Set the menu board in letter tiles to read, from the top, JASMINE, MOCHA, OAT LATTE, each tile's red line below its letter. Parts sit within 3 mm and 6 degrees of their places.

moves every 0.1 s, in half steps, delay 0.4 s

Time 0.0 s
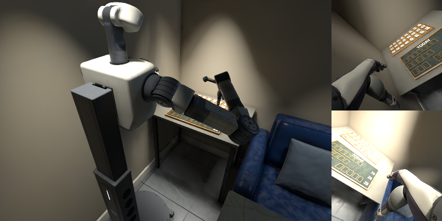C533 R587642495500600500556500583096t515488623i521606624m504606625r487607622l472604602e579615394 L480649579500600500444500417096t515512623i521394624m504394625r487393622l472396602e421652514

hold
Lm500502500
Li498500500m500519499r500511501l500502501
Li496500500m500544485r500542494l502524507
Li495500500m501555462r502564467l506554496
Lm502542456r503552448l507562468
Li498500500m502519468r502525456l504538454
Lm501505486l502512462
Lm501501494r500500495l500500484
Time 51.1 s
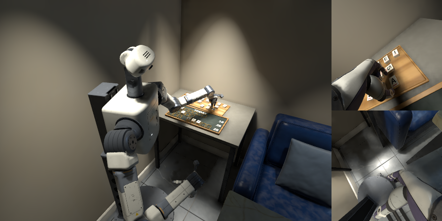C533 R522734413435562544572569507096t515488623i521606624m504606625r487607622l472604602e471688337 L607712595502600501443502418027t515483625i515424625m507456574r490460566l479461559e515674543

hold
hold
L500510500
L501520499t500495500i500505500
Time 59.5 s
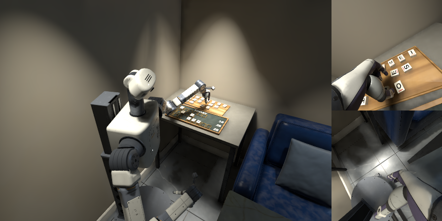C533 R522758413435562544572569507096t515488623i521606624m504606625r487607622l472604602e471713337 L596704609513599494448502414027t515482624i516425625m506456574r490460566l479461560e506689555

L538532539499498493500
L522532520499498496500
L510530507500498497500
L503518500
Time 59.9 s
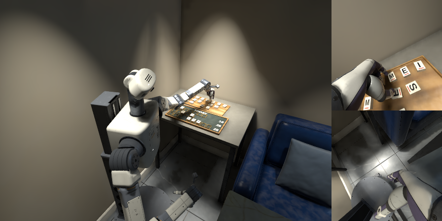C533 R522758413435562544572569507096t515488623i521606624m504606625r487607622l472604602e471713337 L610709624517598492449501414027t515482624i516425625m506456574r490460566l479461560e525673556

L500508500
hold
hold
hold
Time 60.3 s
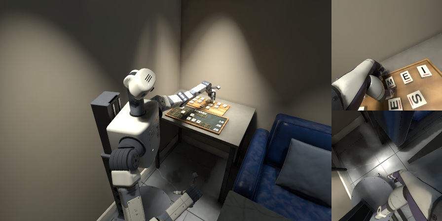C533 R522758413435562544572569507096t515488623i521606624m504606625r487607622l472604602e471713337 L613715626519598491451501413027t515482624i516425625m506456574r490460566l479461560e530670554

hold
L500510500501502499500
L499518501t500495500i499505500
L499520501
L501512501
Lt500497500i500505500
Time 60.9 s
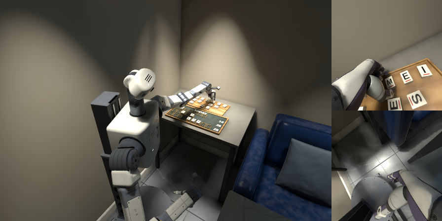C533 R522758413435562544572569507096t515488623i521606624m504606625r487607622l472604602e471713337 L613715627519598491451502413027t515482624i516425625m506456574r490460566l479461560e530670554

Lt500501500i500503500
Lt500496500i501506499m500500499l500500499
L500496500t501490498i502510497m500500497r500500497l501500497
L500476500500502500500t501485497i502513496
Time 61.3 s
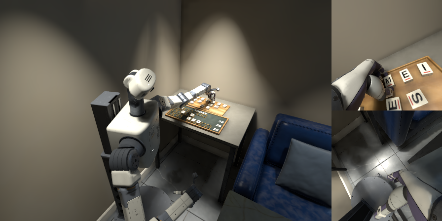C533 R522758413435562544572569507096t515488623i521606624m504606625r487607622l472604602e471713337 L613718627520598492450503414020t515478624i515429626m506456574r490460566l479461560e530671554

L496456499i501512497m500500497r500500497
L480454491t501485497i501513497m500500497r500500497l501500498
L462466475500502500500m500500497l501500498
L438480459m500500497r500500497l500500498
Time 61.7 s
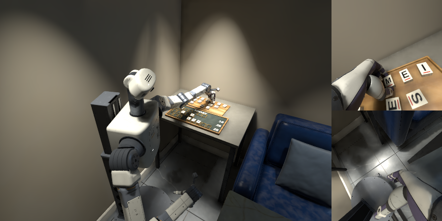C533 R522759413435562544572570507096t515488623i521606624m504606625r487607622l472604602e471713337 L613717627520598492449503414019t515478624i516431625m506456572r490460564l479461557e530671554

L422486448497504500500m500500497r500500497l500500498e404574504
L405490442
L396492439499502501500m500500497r500499497l500499498
L393494436500502500500
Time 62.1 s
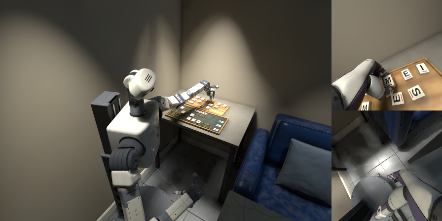C533 R522758413435562544572569507096t515488623i521606624m504606625r487607622l472604602e471713337 L607709622520598492449503414018t515477624i515431625m506456568r490460561l479461555e518678557

L393498436
L393502436499502501500m500499498r500499499l500499499
L396504436
L402506439499504501500
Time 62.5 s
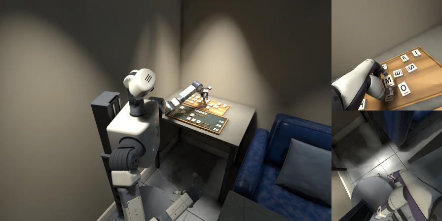C533 R522758413435562544572569507096t515488623i521606624m504606625r487607622l472604602e471714337 L587707610520598492447503415018t515477624i515431625m506456565r490459557l479460552e499693554

L410510445r499499499l500499499
L426518455
L444524465499502501500
L469528480
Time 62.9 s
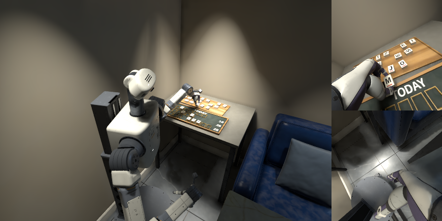C533 R522758413435562544572569507096t515488623i521606624m504606625r487607622l472604602e471714337 L566707597520598492446504416018t515477624i515431625m506455563r490458557l478459552e482704545

L490526493499504501500
L501518499
hold
L500502500
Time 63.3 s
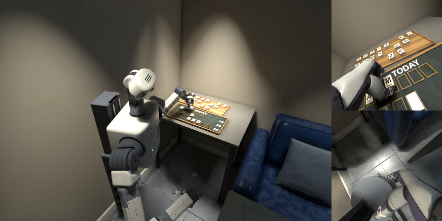C533 R522758413435562544572569507096t515488623i521606624m504606625r487607622l472604602e471714337 L554711590519598491445503416018t515477624i515431625m506455563r490458556l478458551e472709537

hold
hold
hold
L500508500500498500500
L499516499t501490498i501510498r500499500
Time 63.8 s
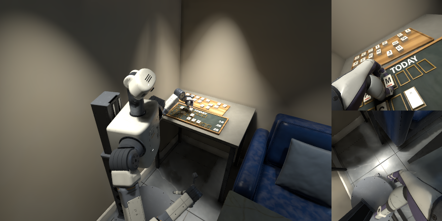C533 R522758413435562544572569507096t515488623i521606624m504606625r487607622l472604602e471714337 L555713590519598490444503417018t515477624i515431625m506455563r490458556l478458551e472710536

L499516499497498500500t500497499i500503499r500499500
L500510500t500501500i500499500r500501500
L501504501500500500500t500503500i500497500r500501500
L500500500t500504500i500496500
L500482500503502500500
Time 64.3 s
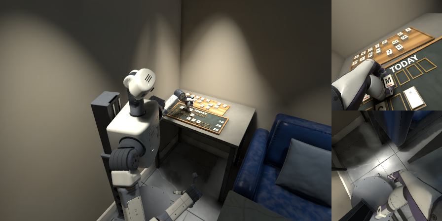C533 R522758413435562544572569507096t515488623i521606624m504606625r487607622l472604602e471714337 L554715590519598490445502417019t515477624i515431625m506455563r490457556l478458551e472710536

L501464501504502501500t500499500i501500500m500501511r500502510l501503509
L515458513506504503500t501493500i501506500r500502509l501503508
L532468527506506506500t500497500i500502500r500501508l501502507
L552478547507506504500t500495500i500504500
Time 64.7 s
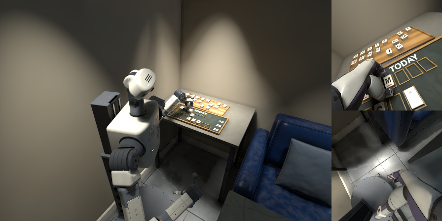C533 R522758413435562544572569507096t515488623i521606624m504606625r487607622l472604602e471714337 L554715590519598490445502417025t515481624i515426625m506455563r490458556l478458551e471710535

L566486562507506504500t500502500i500498500m500500501e549458553
L577492570506506503500
L584494575506506503500
L588496579508506503500
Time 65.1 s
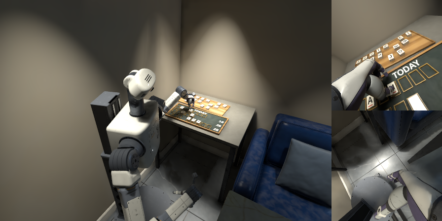C533 R522758413435562544572569507096t515488623i521606624m504606625r487607622l472604602e471714337 L560708595516599494442504419018t515476624i515429625m506456573r490460565l479461559e477705543

L588500579508506503500
L587504578508504503500
L587506578508504503500
L581508575508506503500
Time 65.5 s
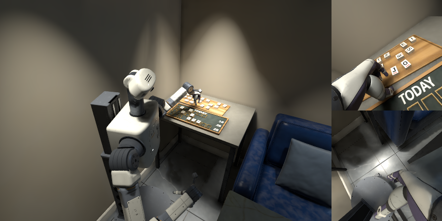C533 R522758413435562544572569507096t515488623i521606624m504606625r487607622l472604602e471713337 L574707608513599496438505421021t515478624i516428625m506457574r490460566l479461559e486698551

L575512569507506502500
L560518556507506502500
L543522542510504502500
L525526523508504503500
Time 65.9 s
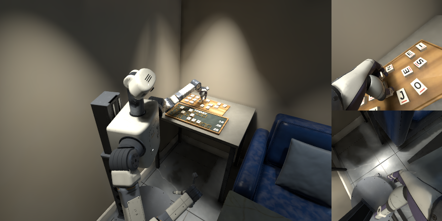C533 R522759413435562544572569507096t515488623i521606624m504606625r487607622l472604602e471713337 L593708626509600501435507425021t515478624i516428625m506457574r490460566l479461559e506680560

L511526509507504502500
L503518500
hold
hold
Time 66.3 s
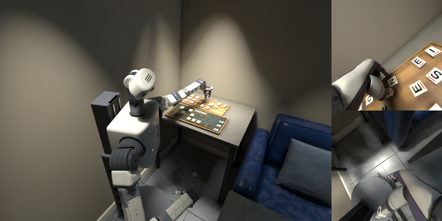C533 R522759413435562544572569507096t515488623i521606624m504606625r487607622l472604602e471713337 L601712635507600506432509427021t515478624i516428625m506457574r490460566l479461559e520670560

hold
hold
hold
L501512499
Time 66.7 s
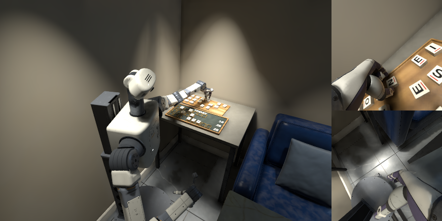C533 R522758413435562544572569507096t515488623i521606624m504606625r487607622l472604602e471713337 L602714635507599507431510428021t515478624i516428625m506457574r490460566l479461559e520671560

L503522497t500495500i500505500
L501522499i500510500
L501512501
Lt500496500i500504500
Lt500497499
Lt501492498i501507498m500500498r500500498l500499499
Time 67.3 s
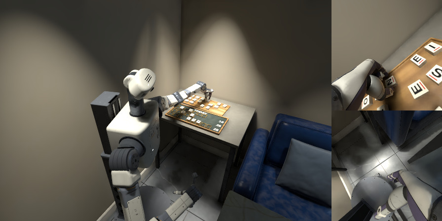C533 R522758413435562544572569507096t515488623i521606624m504606625r487607622l472604602e471713337 L602717635507599507431510428018t515476624i516430625m506457574r490460566l479461559e521672559

L500498500500502500500t501487497i502513496m500500497r500500497l500500497
L500478500500512500500t501487497m500500497l501500497
L499458499500522500500t501486497i502514496m500500497r500500497l501500497
L492454489500530500500m500500497r500500497
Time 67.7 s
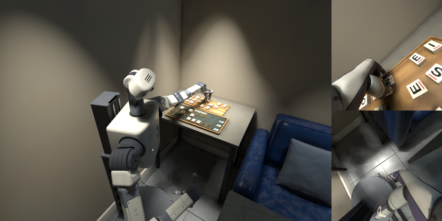C533 R522758413435562544572569507096t515488623i521606624m504606625r487607622l472604602e471713337 L602718635507599507431510428014t515474624i515434626m506457574r490460566l479461559e521672559

L485468473500536500500m500500497l500500498
L478480457500538500500m500500497r500500497l500500498
L473486443500540500500
L464490432499540501500m500500497r500499497l500499498
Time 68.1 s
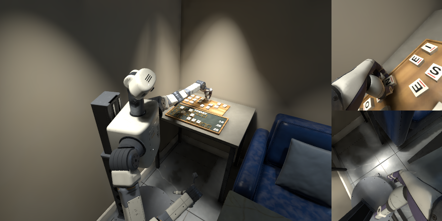C533 R522758413435562544572569507096t515488623i521606624m504606625r487607622l472604602e471713337 L602712634508599506423510438012t516473624i516435625m506456570r490460561l479461555e519670561

L462492426497538500500
L460494424497538500500m500500497l500499498
L460496424500540500500
L462496426500540500500m500499498r500499499l500499499
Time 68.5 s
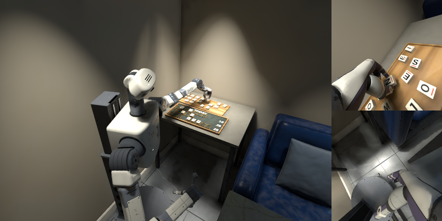C533 R522758413435562544572569507096t515488623i521606624m504606625r487607622l472604602e471713337 L597708623509599505409510461012t516473624i516435625m506456566r490460559l479460553e508677562

L462500426499538501500
L460502424496538501500e461524491
L462502423497540500500r500499499
L463504424497540500500
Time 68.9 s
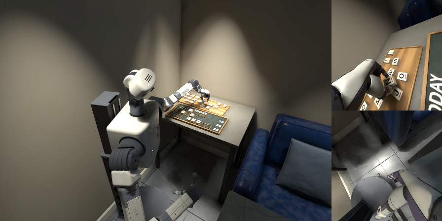C533 R522758413435562544572569507096t515488623i521606624m504606625r487607622l472604602e471713337 L589707608510599503401511487012t516473624i516435625m507456563r490459557l478459551e498685559

L464506426499540501500
L464508429499538501500
L467510434499538501500
L474516447499538501500
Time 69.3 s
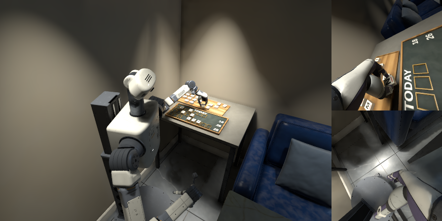C533 R522758413435562544572569507096t515488623i521606624m504606625r487607622l472604602e471714337 L581707593511599499402511514013t516473624i516435625m507455563r490458556l478459551e490691557

L482520462499538501500
L490524479497534500500
L497524494497524500500
L500518500499514501500
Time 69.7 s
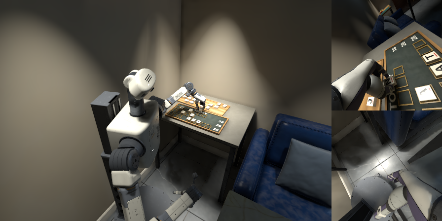C533 R522758413435562544572569507096t515488623i521606624m504606625r487607622l472604602e471714337 L575708581510599497407510536013t516473624i516435625m507455563r490458556l478459551e486693555

hold
hold
hold
hold
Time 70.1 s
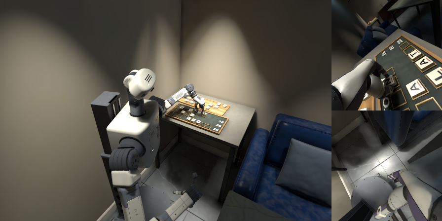C533 R522758413435562544572569507096t515488623i521606624m504606625r487607622l472604602e471714337 L573713577509599494417510554013t516473624i516435625m507455563r490458556l478459551e486693555

L501506499501498499500
L500512497501496499500t501489497i501510497r500499500
L500514497t500496499i500503499
L500510500t500501500i500499500r500501500
L500506500t500503500i500497500r500501500
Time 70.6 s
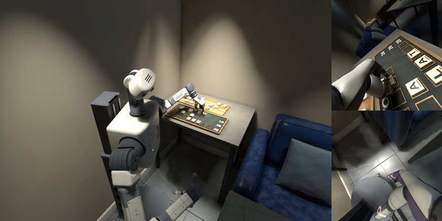C533 R522758413435562544572569507096t515488623i521606624m504606625r487607622l472604602e471714337 L573713577508600494417510555013t516473624i516435625m507455563r490458556l478459551e487693555

L500500500t500505500i500496500
L499482499503500497500
L503464500507500496500t500505500i500494500m500501503r500501502l500501501
L515460507511498495500t500505500i500494500m500501506r500503503l501503503
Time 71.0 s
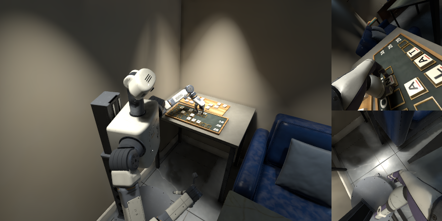C533 R522758413435562544572569507096t515488623i521606624m504606625r487607622l472604602e471714337 L573716577509599495416510554015t515475624i516433625m507455563r490458556l478459551e486695554

L534466520514498495500i500495500r500501506l501502505
L553478535516498493500t500502500m500500506l500501503
L570486546516498493500m500500506r500500503l500500502
L583494554516498493500r500500502l500500502
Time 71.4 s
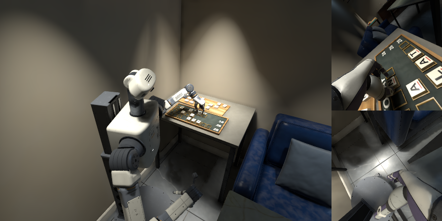C533 R522758413435562544572569507096t515488623i521606624m504606625r487607622l472604602e471714337 L574710578511599499416510554024t515480624i515427625m507456566r491460558l478460552e486693555

L591498557516500493500r500500502
L592502558516500493500
L592504558517498492500r500500502l501500502
L587508555517498492500
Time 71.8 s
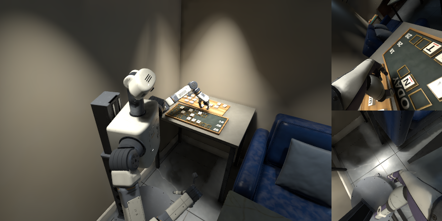C533 R522758413435562544572569507096t515488623i521606624m504606625r487607622l472604602e471714337 L585707585515599509416508554027t515482624i515425625m507457572r491460562l478461556e492689558

L580512551517498492500r499500502
L563520542518498493500l500500501
L548528529517498492500
L528532515514498495500
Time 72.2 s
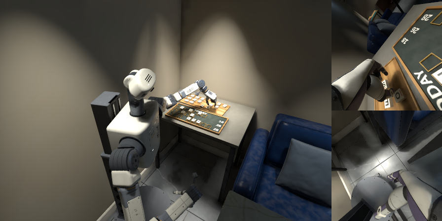C533 R522758413435562544572569507096t515488623i521606624m504606625r487607622l472604602e471714337 L603707597519596519416506554027t515482624i515425625m506456574r491460565l479461558e507678562

L513528504510498496500
L503518500506500497500
hold
hold
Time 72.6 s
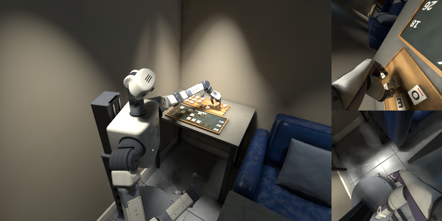C533 R522758413435562544572569507096t515488623i521606624m504606625r487607622l472604602e471714337 L616712605523592531416503553027t515482624i515425625m506456574r490460566l479461559e521672559

hold
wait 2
L499510499
L499520499t500495500i500504500
L497522500
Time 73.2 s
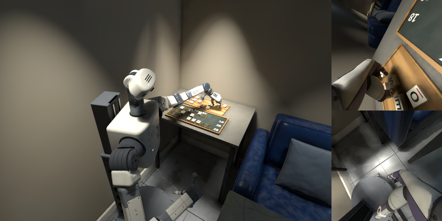C533 R522758413435562544572569507096t515488623i521606624m504606625r487607622l472604602e471714337 L616715606524591533416503553027t515482624i515425625m506456574r490460566l479461559e520674558

L499514501i500504500
Lt500496500i500504500
Li500504500
Lt500501500i500501500
L500496500500498500500t500495499i500505499r500500499l500500499
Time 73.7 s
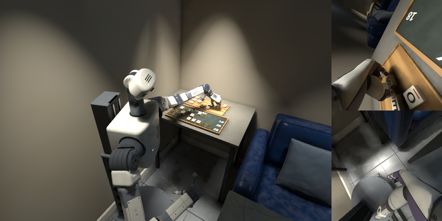C533 R522759413435562544572569507096t515488623i521606624m504606625r487607622l472604602e471714337 L616718605524591533416502554022t515479624i515427625m507456574r490460566l479461559e520675558

L501476501500488500500t501489498i501511498m500500497r500500497l501500498
L500458500500478500500t501485497i501514497l501500497
L489454497501470499500t501487497m500500497r500500497
L473470493500464500500t501485497i502515497m500500497r500500497l501499497
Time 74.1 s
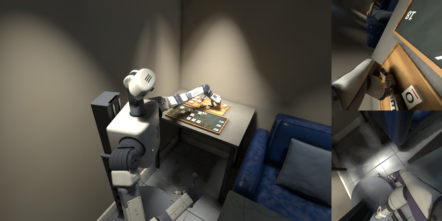C533 R522758413435562544572569507096t515488623i521606624m504606625r487607622l472604602e471714337 L616718605524591533416503553020t515478624i515429626m507456574r490460566l479461559e520675558

L455482491500460500500m500500497
L442488489500460500500i502515496m500500497r500500497l500500498
L429490488500462500500m500500497r500499497l500500498
L425490489500462500500
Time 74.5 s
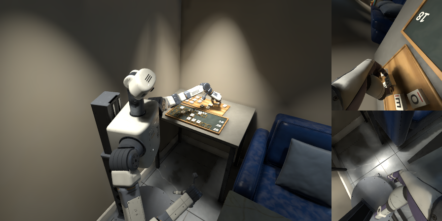C533 R522759413435562544572569508096t515488623i521606624m504606625r487607622l472604602e471714337 L613711605517591537407502536018t515476624i515431625m507456570r490460562l479461556e512676561

L422494489500460500500i502514496m500500497r500499497l500499498
L422496489499460501500
L421496490499460501500
L422496489499460501500m500499498r500499499l500499499
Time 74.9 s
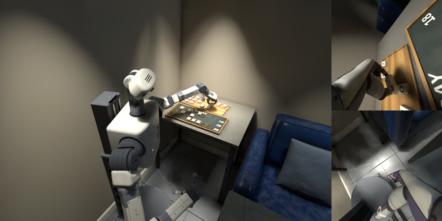C533 R522758413435562544572569507096t515488623i521606624m504606625r487607622l472604602e471714337 L601708603508591541401503513018t515477624i515431625m507456567r490460559l479461554e501680562

L421500488500460500500
L422502489499460501500
L422504489499460501500r500499499l500499499
L425504489500460503500
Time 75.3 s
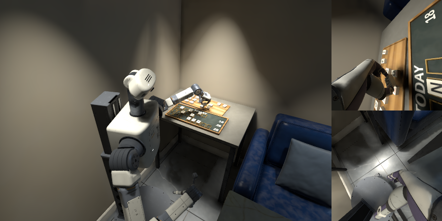C533 R522758413435562544572569507096t515488623i521606624m504606625r487607622l472604602e471714337 L583707601495591541402503482018t515477624i515431625m507456564r490459557l478459552e487690558

L424504488500462503500e465520481
L422506489499462501500e466518480
L427508490499460501500e471518478
L435510491499460501500
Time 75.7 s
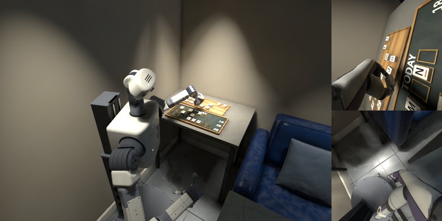C533 R522758413435562544572569507096t515488623i521606624m504606625r487607622l472604602e471714337 L567707599485591538410503456018t515477624i515431625m507455563r490458556l478458551e479696553

L448514492499462501500
L460520497499462501500
L479524498500468503500
L494526500500476503500
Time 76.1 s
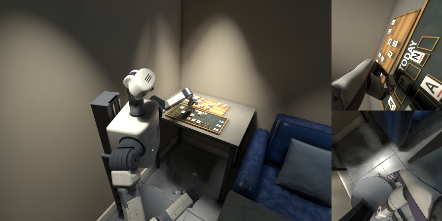C533 R522758413435562544572569507096t515488623i521606624m504606625r487607622l472604602e471714337 L553708596476591533423503436018t515477624i515431625m507455563r490458556l478458551e474699549

L501518499500486500500
L503506500500494500500
L500500500
hold
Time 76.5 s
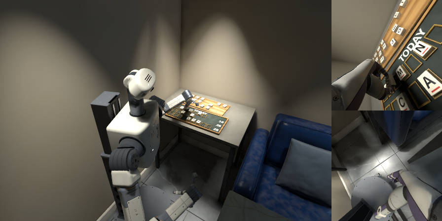C533 R522759413435562544572569507096t515488623i521606624m504606625r487607622l472604602e471713337 L546712595468591525442502418018t515477624i515431625m507455563r490458556l478458551e474702546

hold
hold
L500508500
L501516499t500488498i501510498
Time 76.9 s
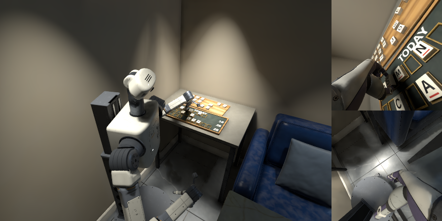C533 R522758413435562544572569507096t515488623i521606624m504606625r487607622l472604602e471713337 L546713595467591525445502417018t515477624i515431625m507455563r490458556l478458551e475703546

L501518499t500496499i500504499
L503512500t500501500i500499500
Lt500503500i500497500
L500498500499502499500t500505500i500495500
L499480501496502496500t500505500i500494500m500501505r500500503l501502504
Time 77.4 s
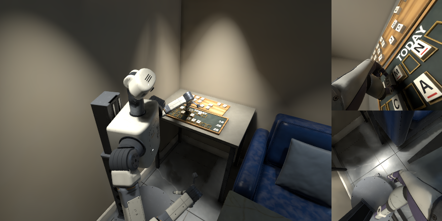C533 R522758413435562544572569507096t515488623i521606624m504606625r487607622l472604602e471713337 L546715595467591525444502417019t515477625i515431625m507455563r490458556l478458551e474703545

L500462503493504493500t500503500i500496500m500502507r500501504l500501503
L517456509490506487500m500501509r500502507l501502506
L537464518489508486500
L560478528489506486500m500499504r500500504l500500503e546482525
